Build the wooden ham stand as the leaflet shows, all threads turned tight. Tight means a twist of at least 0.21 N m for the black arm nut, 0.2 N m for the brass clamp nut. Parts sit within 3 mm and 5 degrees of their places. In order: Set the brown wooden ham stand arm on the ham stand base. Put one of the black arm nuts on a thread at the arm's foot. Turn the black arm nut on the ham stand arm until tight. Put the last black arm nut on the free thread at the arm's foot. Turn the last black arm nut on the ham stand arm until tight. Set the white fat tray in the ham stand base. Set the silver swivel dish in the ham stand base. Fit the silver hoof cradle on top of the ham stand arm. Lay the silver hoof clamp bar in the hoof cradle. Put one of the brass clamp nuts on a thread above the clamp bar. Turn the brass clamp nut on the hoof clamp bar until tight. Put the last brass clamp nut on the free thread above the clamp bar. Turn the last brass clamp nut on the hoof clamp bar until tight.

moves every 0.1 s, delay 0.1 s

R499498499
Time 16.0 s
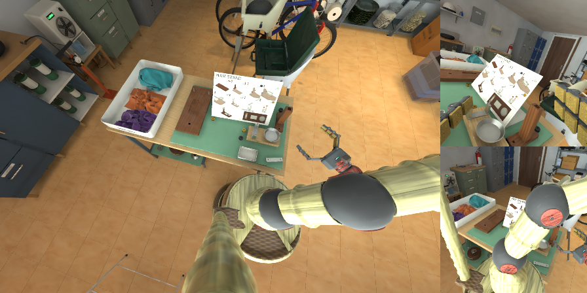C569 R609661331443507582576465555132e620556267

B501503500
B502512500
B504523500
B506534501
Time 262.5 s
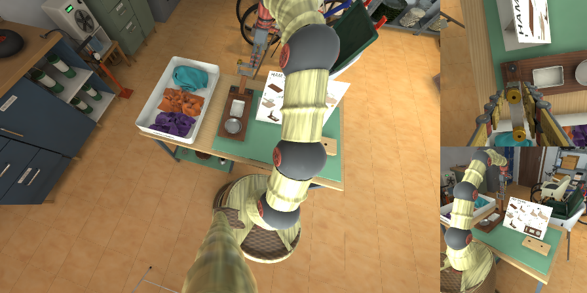C569 R548640430501600500476500403033e548552326

R501498498500443500500
R501498498500443501500
R501498498500442501500
R502498499501444500500
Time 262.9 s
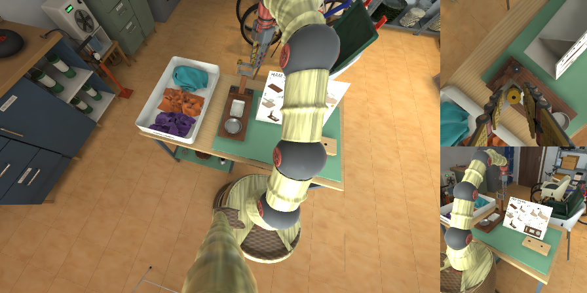C569 R548639430500600499559499419033e548552326

R501498499501452500500
R501498498500462500488
R501498498500478500500
hold
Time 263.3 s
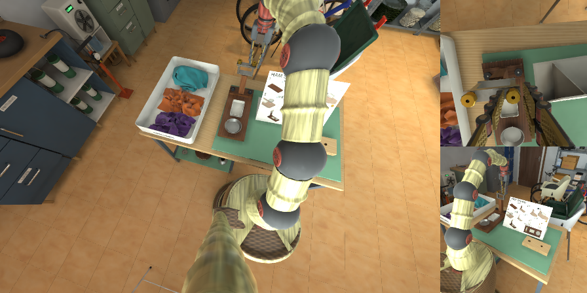C569 R548639430501600500596499472033e548552326

hold
hold
hold
hold
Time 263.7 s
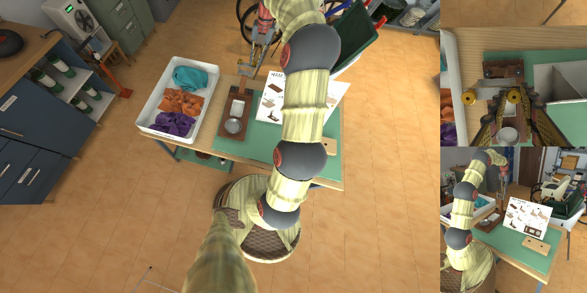C569 R548639430500600500597500474024e548552326

hold
R501498499500500500496
hold
hold
hold
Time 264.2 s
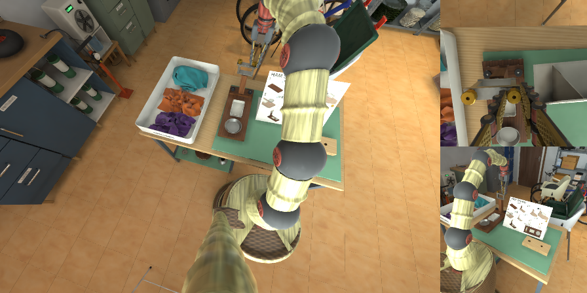C569 R548639430501600500597499474024e548552326

hold
R502498498
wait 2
R501498498500515500500
R501498498500531500500
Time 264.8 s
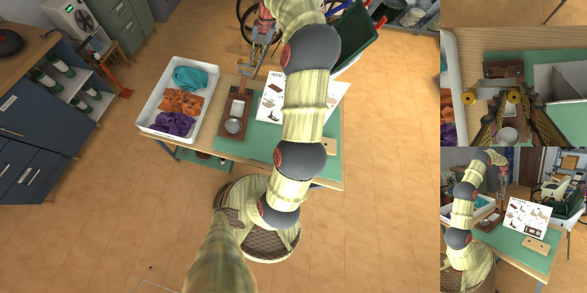C569 R548639430500600500596500472024e548552326

R501498498500544500500
R501498498500553500500
R501498498500557500500
R501498498500558500500
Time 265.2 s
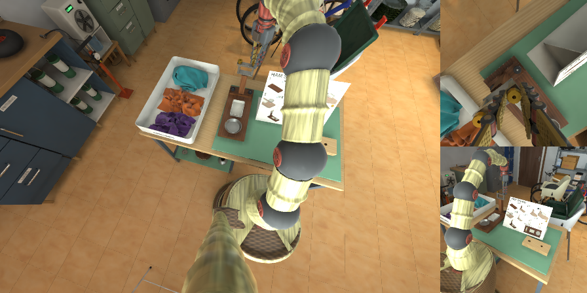C569 R548639430500600500555500416024e548552326

R501498499500558500500
R501498499500558500500
R501498499500558500500
R501498499501557500500
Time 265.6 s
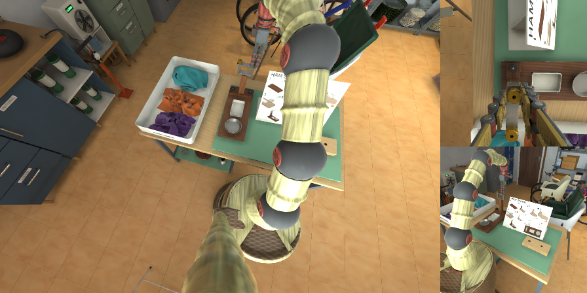C569 R548639430501600499471500404024e548552326

R502498499501557500500
R501498498500558500500
R501499498500558500500
R501499499500558500500
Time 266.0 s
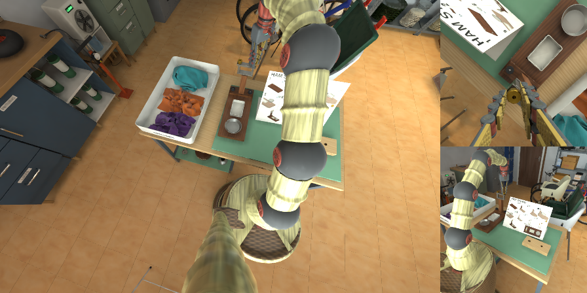C569 R548639430501600500408500460024e548552326

R501499499501558500500
R501499499501558500500
R501499498500557500500
R501499499500557500500
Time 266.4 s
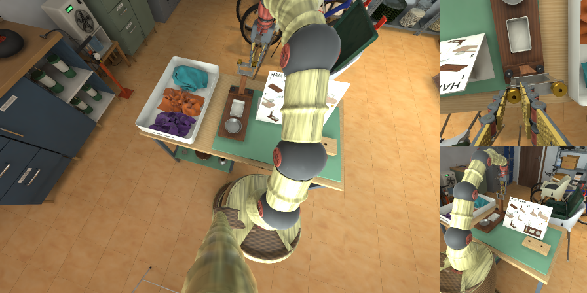C569 R548639430501600500411501545024e548552326

R502499499500558500500
R502499498501558500500
R502499498501558500500
R501498498500558500500
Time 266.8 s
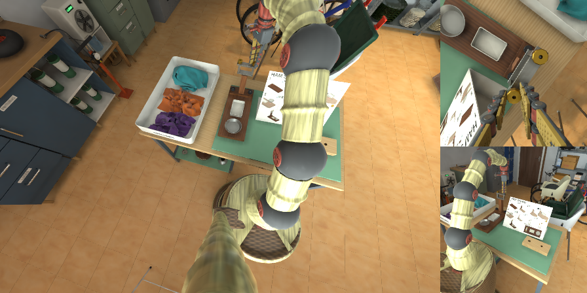C569 R548639430501600500476500597024e548552326

R501498499500558500500
R501498499500557500500
R501498498501557500500
R501498498501556500500
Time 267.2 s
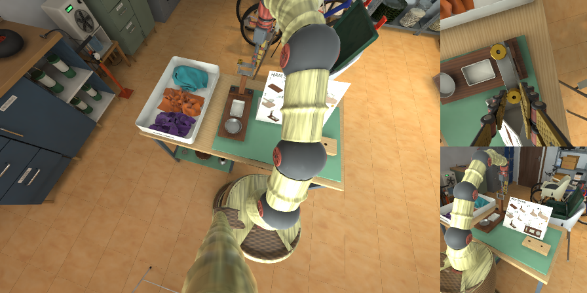C569 R548640430500600499559500581024e548552326

R501498498500549500500
R502498499500538500510
R502498499500521500509
R502498498500505500500
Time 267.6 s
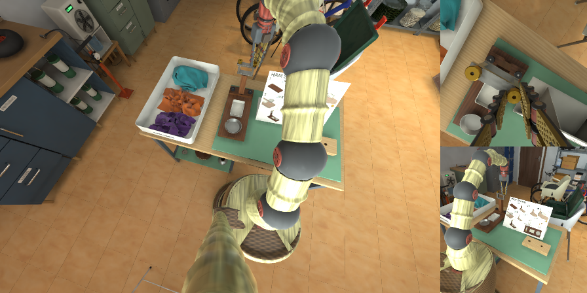C569 R548640430500600500596500528024e549552326

R501498498500486499500
R501498498501470499500
R500498499501456500500
R501498499500447500500
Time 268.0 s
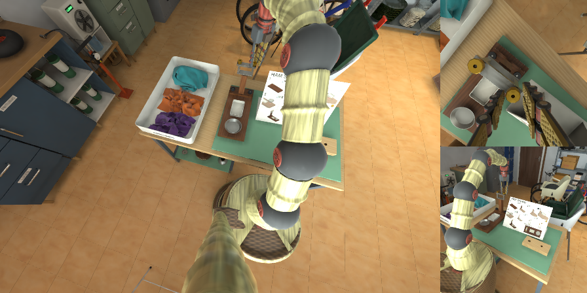C569 R548640430500600500584499554033e548552326

R501499499500443500500
R501499498500442500500
R501498498500443500500
R501497498500443500500
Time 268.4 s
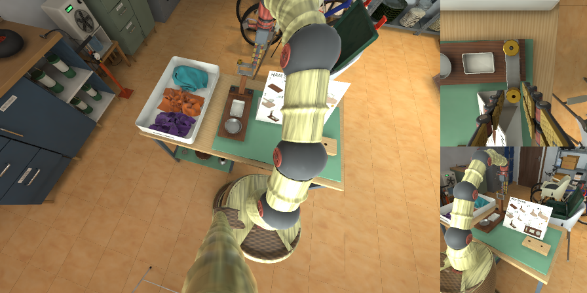C569 R548640430500600500514500599033e548552326

R501498499500442500500
R501499499500442500500
R501499498500442500500
R501498498500443500500
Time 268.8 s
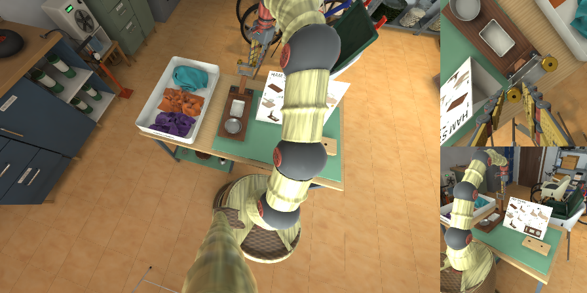C569 R548640430500600500433500575033e548552326

R501498498500443500500
R501498499500442500500
R501498499500442500500
R501498499500442500500
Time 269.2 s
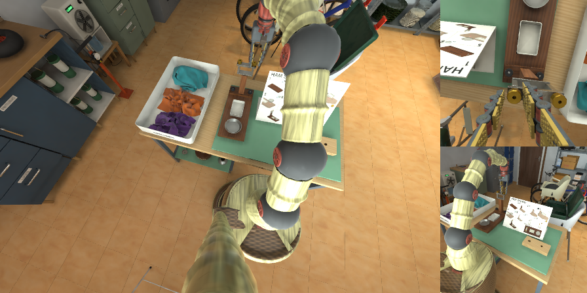C569 R548639430501600500400501497033e548552326

R501499498500443500500
R501498498500443500500
R501498498500442500500
R501498499500442500500
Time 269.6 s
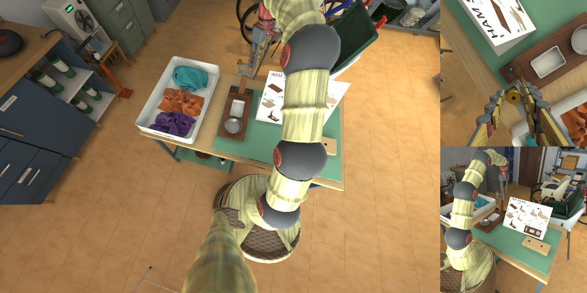C569 R548639430501600500438500422033e548552326

R501499499500443500500
R501498499500443500500
R501498498500442500500
R501498498501442501500
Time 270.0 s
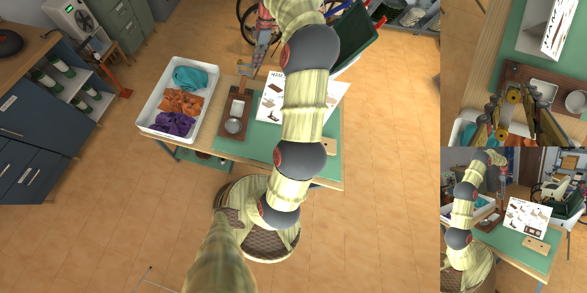C569 R548640430501600499519499402033e548552326

R501498498500442501500
R501498498500444500500
R501499499500452500500
R501499499501462500489
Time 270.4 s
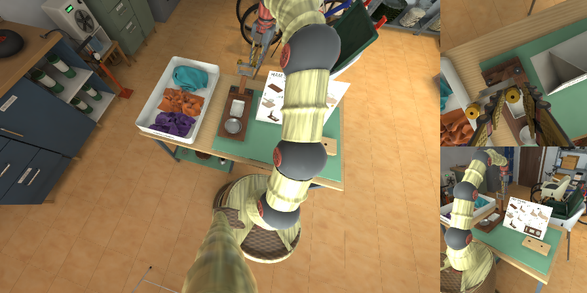C569 R548640430500600500586499449033e548552326

R501498499501479500500
R501497498500493500500
hold
hold
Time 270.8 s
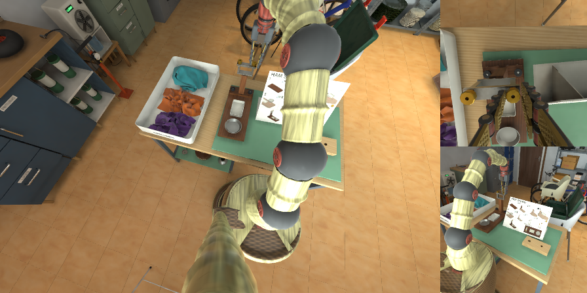C569 R548639430501600500597499474025e548552326

R501499499500500500496
hold
hold
hold
R501499498500515500500
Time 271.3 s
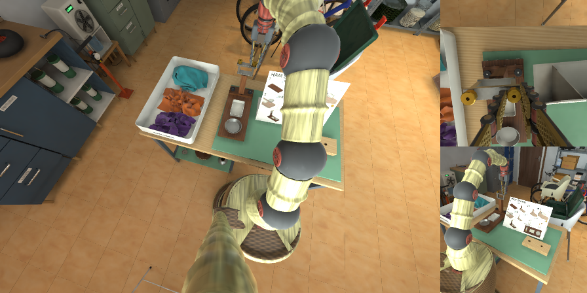C569 R548639430501600500597499475024e548552326

R501499498500532500500
R501499498500545500500
R501499498500553500500
R501499498501557500500
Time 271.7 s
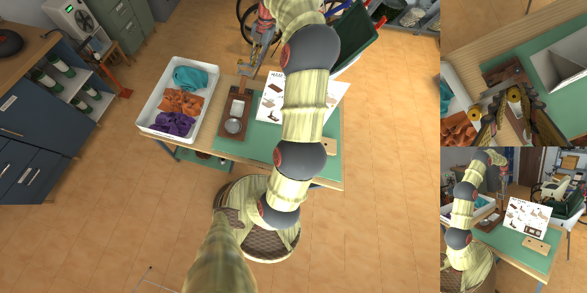C569 R548639430500600500571499430024e548552326

R501499499500557500500
R501499499500557500500
R501499499500558500500
R501499498501558500500
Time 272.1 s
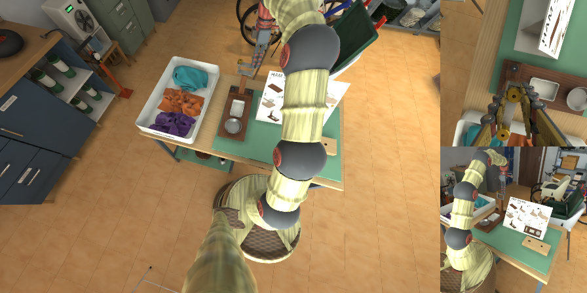C569 R548639430501600500493500400024e548552326

R501499498501558500500
R501499498500558500500
R501499499500558501500
R501499499500557501500
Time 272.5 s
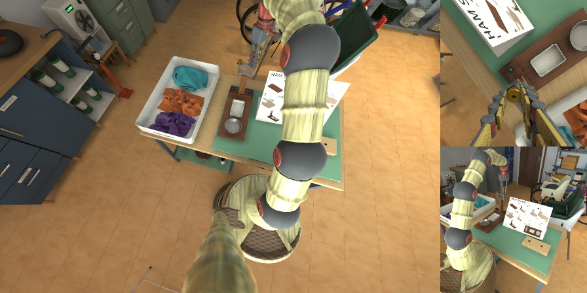C569 R548639430501600500419500441024e548552326

R502499498500557500500
R501499498500558500500
R501499499500558500500
R501499499500558500500
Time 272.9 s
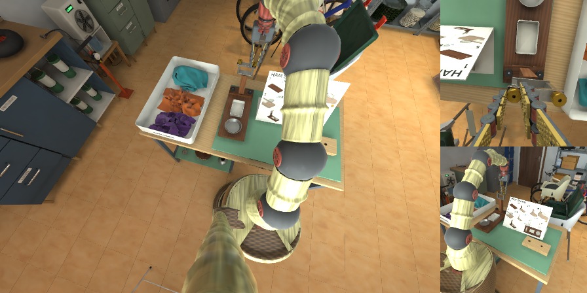C569 R548639430500600500403500524024e548552326

R501499499501558500500
R501499499501558500500
R501499499500558500500
R501499499500557500500
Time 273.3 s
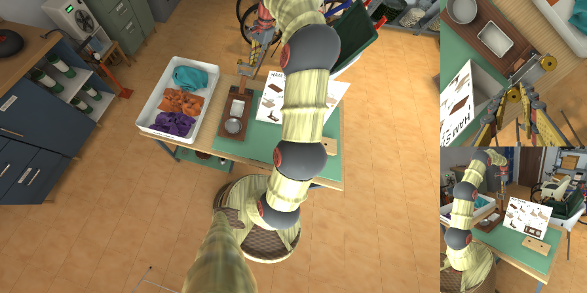C569 R548640430501600500456501590024e548552326

R501499499501557500500
R501499499501558500500
R501499499501558500500
R501499499500558500500
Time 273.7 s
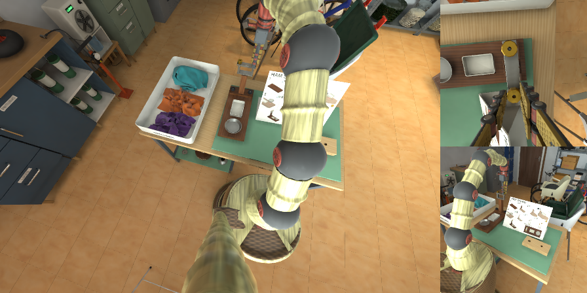C569 R548640430501600500540500592024e548552326

R501499499500556500500
R502499499501548500500
R502499498501538500510
R501499498500522500509
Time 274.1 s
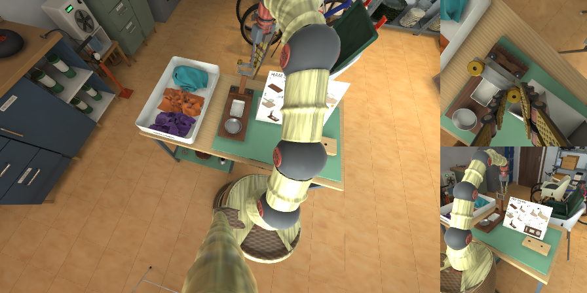C569 R548640430500600500593500538024e548552326

R501499499500505500500
R501499499500486500500
R501499498500470500500
R501498498501456499500
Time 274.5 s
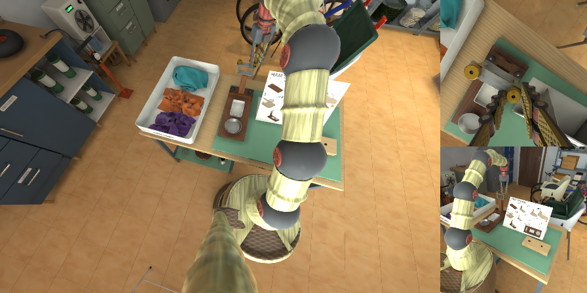C569 R548640430500600499592500540031e548552326

R501497498501446500500
R501497498500443500500
R501498499500443500500
R501499499500442500500
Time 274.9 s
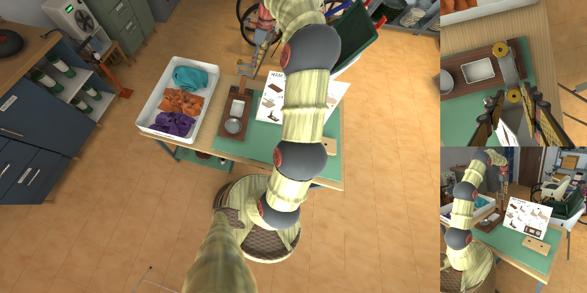C569 R548640430501600500535500594033e548552326

R501498499500442500500
R501498498500443500500
R501498498500443500500
R501498498500442500500
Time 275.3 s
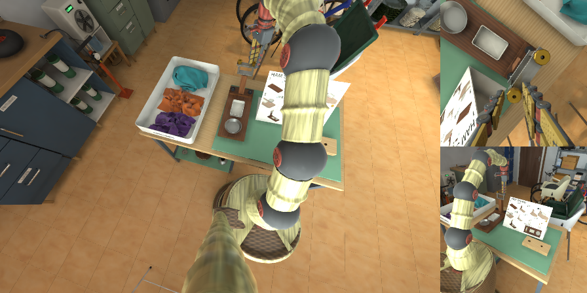C569 R548640430501600500451500587033e548552326

R501498499500442500500
R501499499500442500500
R501499499500442500500
R501498498500443500500
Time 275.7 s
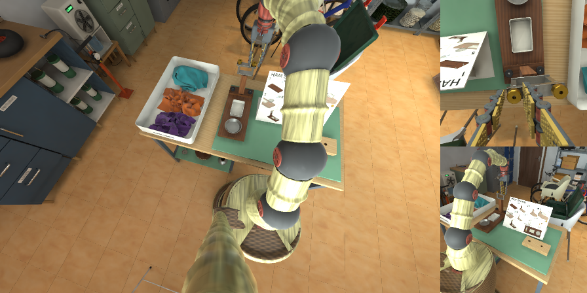C569 R548640430501600500402501519033e548552326

R501498498500443500500
R501498498500442500500
R501498499500442500500
R501498499500443500500
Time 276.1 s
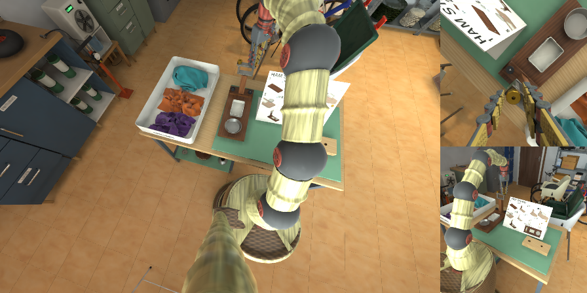C569 R548640430501600500422500437033e548552326

R501499499500443500500
R501499498500442500500
R501498498500442500500
R501498498500442500500
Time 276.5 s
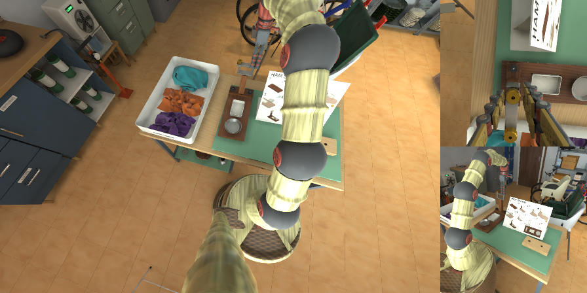C569 R548640430501600500498500400033e548552326

R501498499500443500500
R501498499500443500500
R501498499500444501500
R501498498500451501500
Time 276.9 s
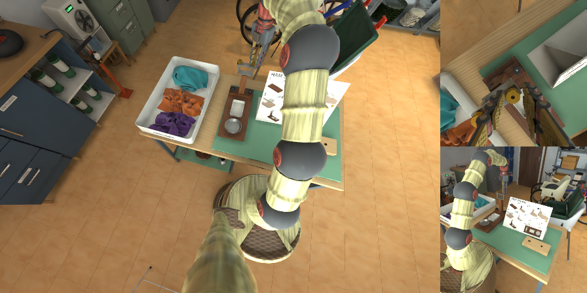C569 R548640430501600499575499434033e548552326

R501498498501462500488
R501498498501479500500
R501498498500493500500
hold
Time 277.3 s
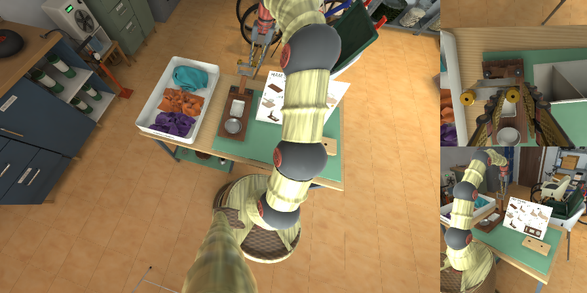C569 R548640430501600500597499474032e548552326

hold
hold
hold
hold
R501498499500515500500
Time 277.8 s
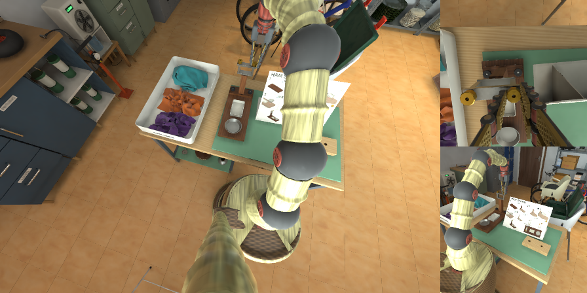C569 R548640430501600500597499474024e548552326

R501498499500531500500
R501499499501545500500
R501499498501553500500
R501498498500557500500
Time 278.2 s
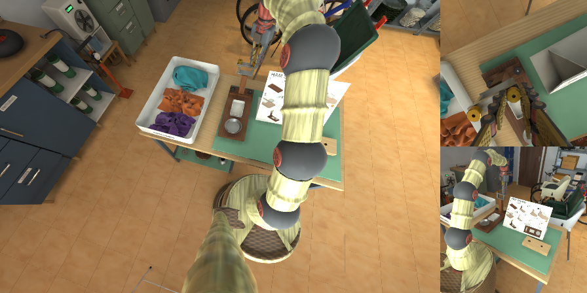C569 R548640430501600500571500430024e548552326

R501498499500558500500
R502498499500558500500
R501498498500558500500
R501498498500558500500
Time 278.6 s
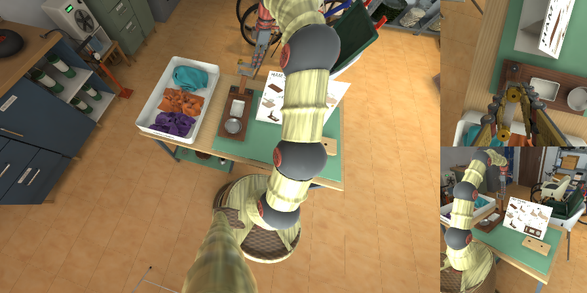C569 R548640430501600500492500400023e548552326

R501498498501557500500
R501499498501557500500
R501499498500558500500
R502499499500558501500
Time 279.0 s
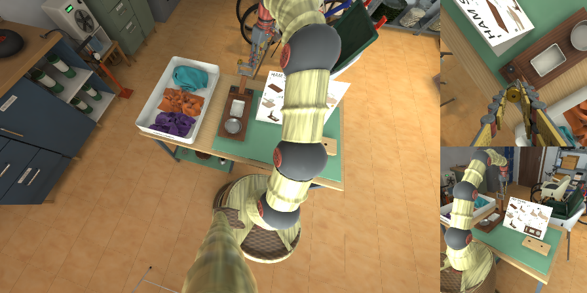C569 R548640430501600500419501441024e548552326

R502499499500558500500
R501499498500558500500
R501499498500557500500
R501499498500557500500
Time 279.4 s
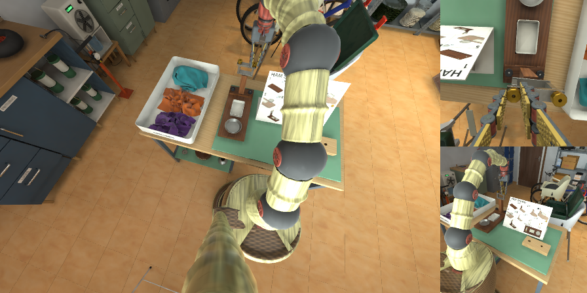C569 R548640430501600500403501524024e548552326

R501499498500558500500
R501499499500558500500
R501499499501558500500
R501499499501558500500
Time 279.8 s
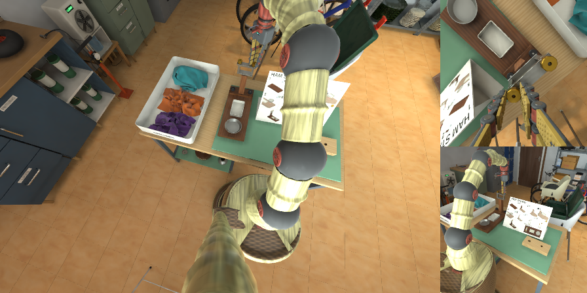C569 R548640430501600499456501590024e548552326

R501499499500558500500
R501499499500558500500
R501499499501557500500
R501499499501557500500
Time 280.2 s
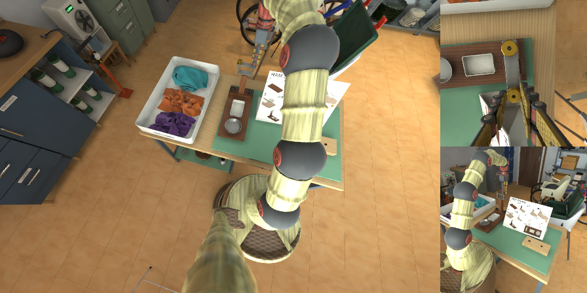C569 R548640430501600499540500592023e548552326

R501499499501556500500
R501499499500549500500
R501499499500538500509
R501499499500521500500
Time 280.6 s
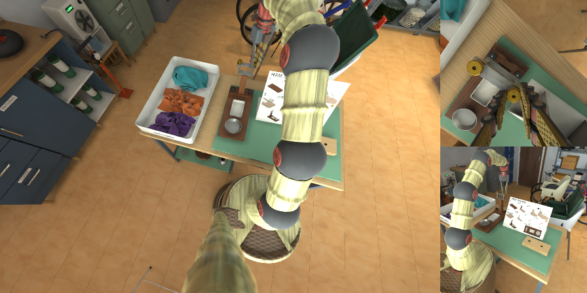C569 R548640430500600499593500538023e548552326

R501499498501505500500
R501499498501487500500
R501499498500470500500
R501498499500457500500
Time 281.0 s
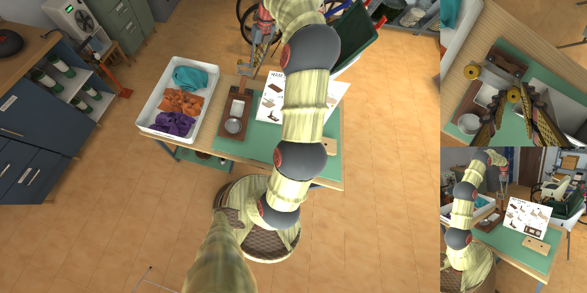C569 R548640430500600500592500540029e548552326

R501498499500448500500
R501498498500444500500
R501498498500444500500
R501498498500444500500
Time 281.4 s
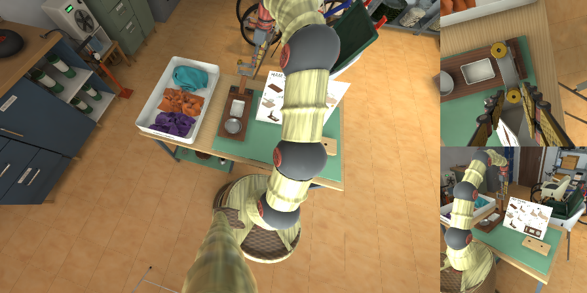C569 R548640430501600500537500593033e548552326

R501498499500443500500
R501498499500443500500
R501498499500444500500
R501498498500444500500
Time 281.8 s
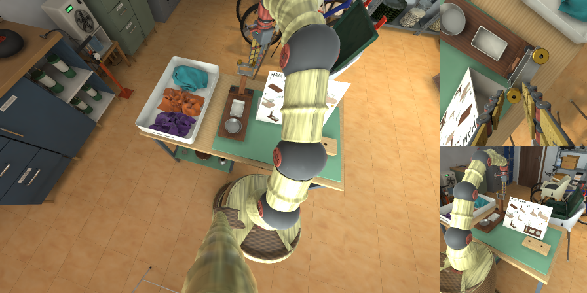C569 R548640430501600500454501589033e548552326

R501498498500444500500
R501498498500444500500
R501498499500444500500
R501499499500443500500
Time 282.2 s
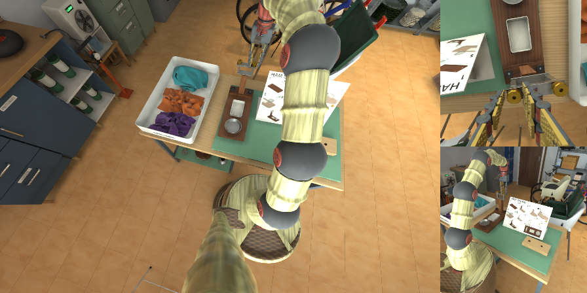C569 R548640430501600500403501525033e548552326

R501499499500443500500
R501498498500444500500
R501498498500446500500
R501498498500453500500
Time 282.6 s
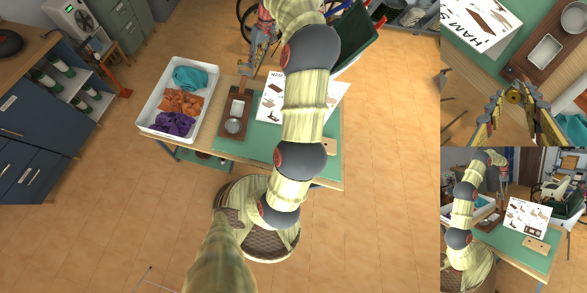C569 R548640430501600500417501444033e548552326

R501498499500463500489
R501498499500479500500
R501499498500493500500
hold
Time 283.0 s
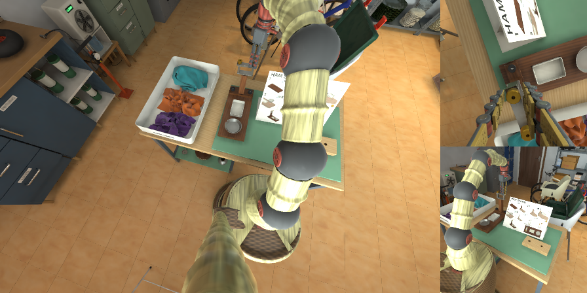C569 R548640430501600500450500413033e548552326

R501498499
hold
R501498499500500500496
hold
